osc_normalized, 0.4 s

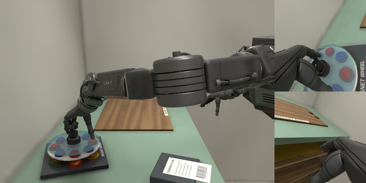R 430 -146 13, 20 29 -93, 98 -5 20, 81, tips 13 -10 103, 18 89 104, 3 90 105, -11 90 102, -24 88 86. L 459 556 91, 0 0 -100, -93 -37 0, 81, tips 13 11 103, 20 -88 105, 5 -89 105, -8 -34 56, -18 -33 50. Base. Camera -196 849 430, 74 -61 -27, -64 -77 -1

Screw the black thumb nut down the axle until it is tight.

[0.000, 0.000, 0.000, 0.000, 0.000, 0.000, -1.00, 0.000, 0.000, 0.000, 0.000, 0.000, 0.000, 0.000, 0.000, 0.000, 0.000, 0.000, 0.000, 0.000, 0.000, 0.000, 0.039, 0.045, 0.006, -0.001, 0.002, 0.281, -0.64, 0.000, -0.080, 0.010, -0.001, 0.087, 0.002, 0.000, 0.071, 0.000, 0.000, 0.000, 0.000, 0.000, 0.000, 0.000, 0.000, 0.000, 0.000]
